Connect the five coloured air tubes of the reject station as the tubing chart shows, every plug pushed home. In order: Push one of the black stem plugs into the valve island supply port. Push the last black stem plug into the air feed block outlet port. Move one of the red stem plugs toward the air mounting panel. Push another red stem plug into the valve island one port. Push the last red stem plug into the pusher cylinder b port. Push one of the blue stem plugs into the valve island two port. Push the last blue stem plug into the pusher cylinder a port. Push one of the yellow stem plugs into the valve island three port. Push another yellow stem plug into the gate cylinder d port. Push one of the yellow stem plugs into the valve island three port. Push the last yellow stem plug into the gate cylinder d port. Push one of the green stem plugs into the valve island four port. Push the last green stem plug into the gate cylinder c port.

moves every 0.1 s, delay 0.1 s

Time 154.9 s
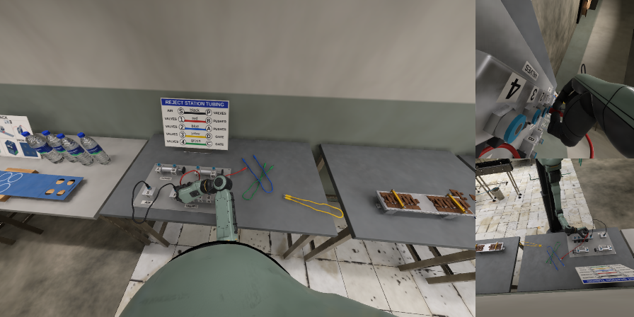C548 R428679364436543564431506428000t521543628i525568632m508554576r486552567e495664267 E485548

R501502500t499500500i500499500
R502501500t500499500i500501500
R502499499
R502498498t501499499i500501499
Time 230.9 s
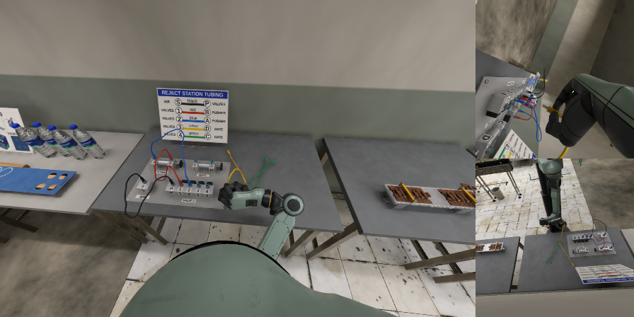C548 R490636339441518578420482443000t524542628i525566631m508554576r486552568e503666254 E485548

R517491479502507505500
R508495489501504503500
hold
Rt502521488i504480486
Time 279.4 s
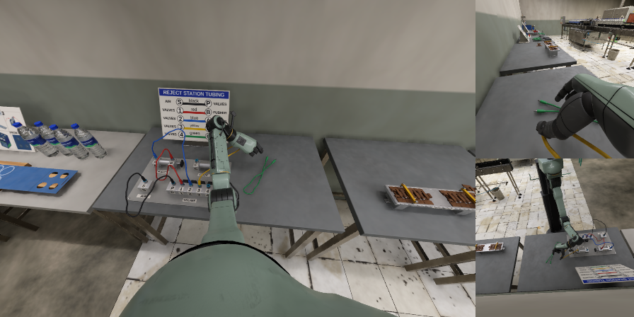C548 R522651411534582546578502438040t534520649i520607650m508552590r486549580e488633321 E485548

R505467506502499497500t500496500
R506467506502499497500t502497500
R508467507501500497500t505498500
R510466506501501497500t510500501
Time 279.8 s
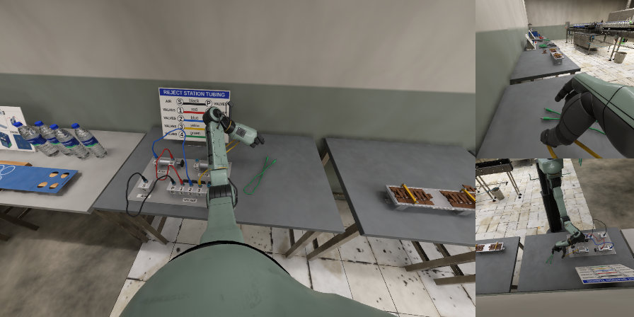C548 R523635413536579550582499442052t516508649i520607650m508552590r486549580e486630323 E485548

R511465506502501498500t515503501
R513463506502502499500t521506502
R512465506501502499500t521506501
R511472507501502499500t524507502
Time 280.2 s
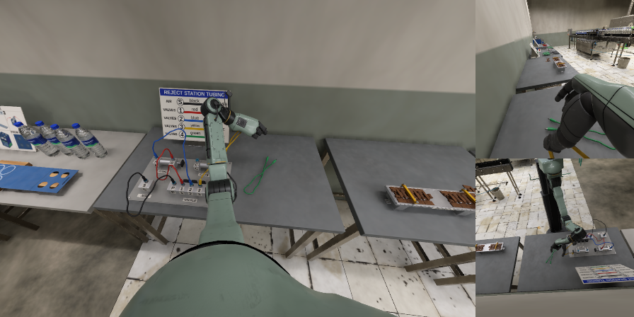C548 R524621415540576551583494444057t508503647i520607650m508552590r486549580e486626327 E485548

R512479508t529509502
R514486508502504502500t532509502
R514490507t535511502
Rt538511502
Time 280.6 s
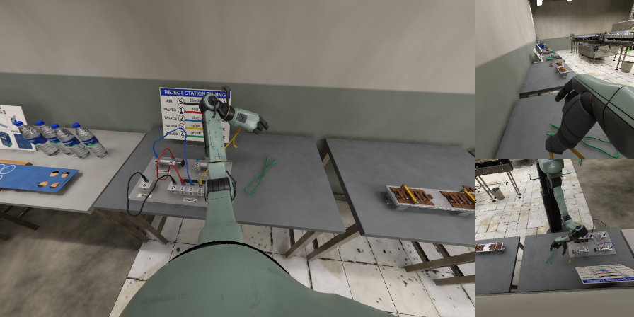C548 R525615415542574552584490446058t506503646i520607650m508552590r486549580e486625327 E485548

R514493508t539513502
Rt539514502
Rt539515501
R507500505t517510499
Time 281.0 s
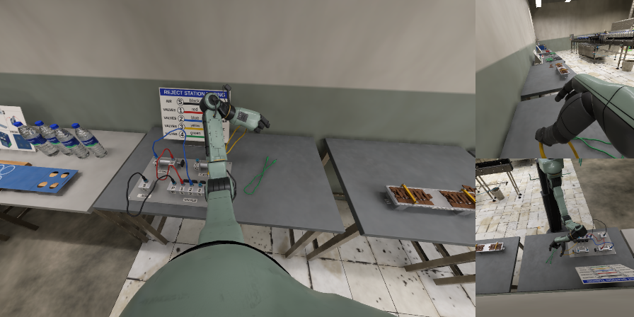C548 R527613416543573553583492444049t538512649i520607650m508552590r486549580e485625327 E485548

Rt490494501
R492499499499500501500t481489501
Rt481489500
Rt485495499
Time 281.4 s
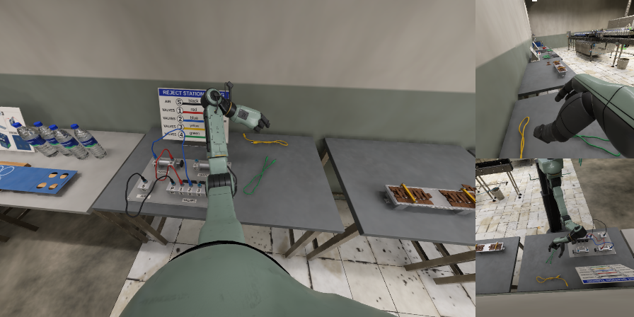C548 R526613416542575552582494443052t531508649i520607650m508552590r486549580e486621330 E485548

R503501500
hold
R500500499
hold
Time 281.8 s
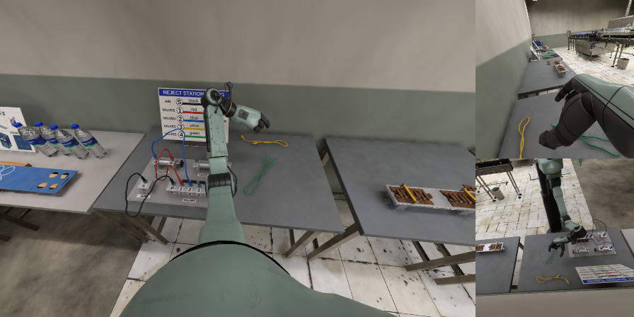C548 R526613416541575551582494443055t520505649i520607650m508552590r486549580e485621329 E485548

hold
hold
R500500500500501500500
hold
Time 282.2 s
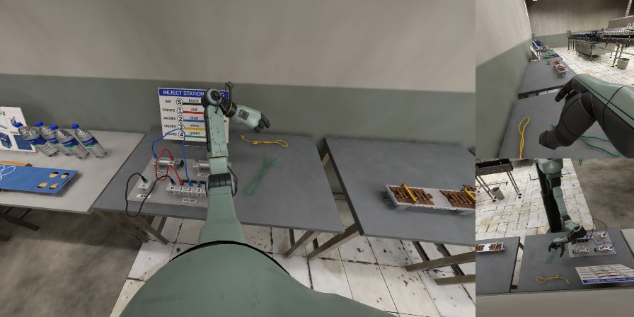C548 R526614416542575551582494443055t520505649i520607650m508552590r486549580e485621329 E485548

hold
hold
R510502507499496500500t500504500i500498500
R520505515497492501500t500506499i500494498
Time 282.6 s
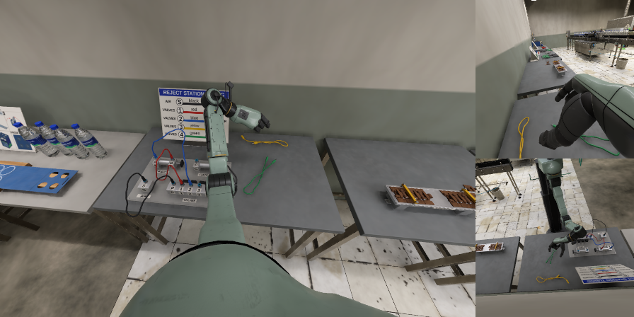C548 R527614416541575551582494443055t520505649i520607650m508552590r486549580e485621330 E485548

R531511521494489502500t500509493i500491492
R539514525493487503500t501511485i501490487
R543515525493486504500t502511482i502491484
R544515522494485504500t502508487i502491488
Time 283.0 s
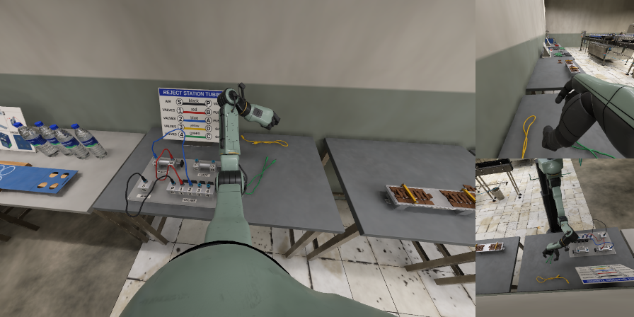C548 R541619426530581550591492458036t521518638i521594639m508552590r486549580e494620331 E485548

R544515519495485503500t501508494i502491494
R546515517496485503500t500509498i501490498
R548514515498485504500t500509500i501495500
R549513513499485504500i500495500
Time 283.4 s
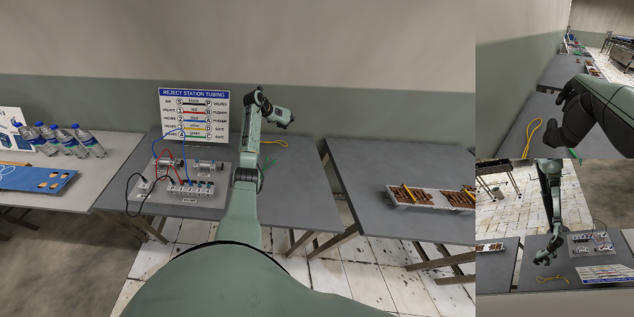C548 R560626434515587548598495480019t522529629i523582630m508552590r486549580e508617332 E485548

R550512509500486503500t500501500i500496500
R548510506502487503500
R538506504502490502500t500501500i500498500
R526502501502494501500t500503500
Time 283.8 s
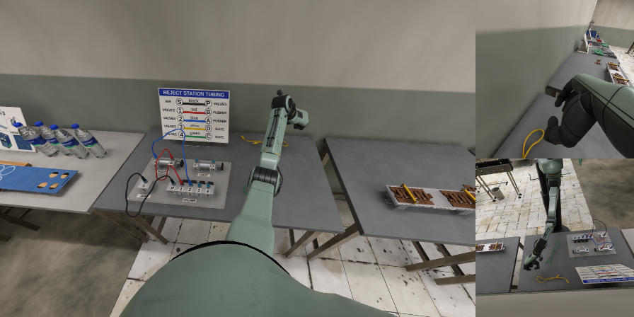C548 R581632438500587549600500500014t522532629i523578630m508552590r486549580e523615330 E485548

R513501500502497500500t500501499i500497499m500500499r500500499
Rt501506497i501492497m500500497r500500497
Rt500501500i500500501m500501500r501500500
R500499500i500503501r500500501
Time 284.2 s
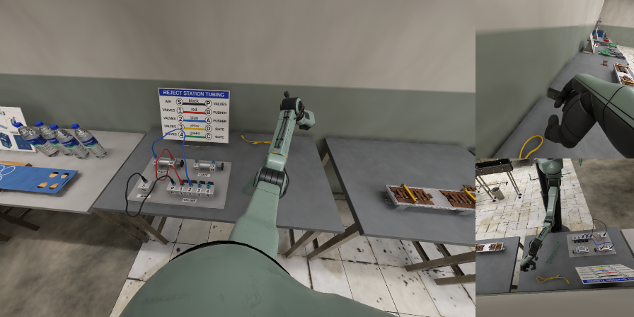C548 R586632438498587550600500504007t522537627i524573629m508552588r486549578e528614329 E485548

hold
R500503500e500503500
R500509500e500509500
R500515500e500515500
